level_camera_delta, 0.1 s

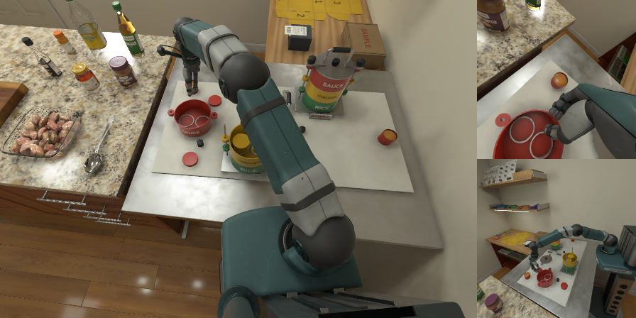R -186 642 635, -11 85 -52, 6 53 85, 20, tips 15 30 124, 24 64 125, 6 64 125. Base. Head -4 62. Camera 764, 0 88 47, 100 0 0

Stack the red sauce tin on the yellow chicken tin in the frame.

R493513509509476501501t500499500i500501500m500500500 B500500500
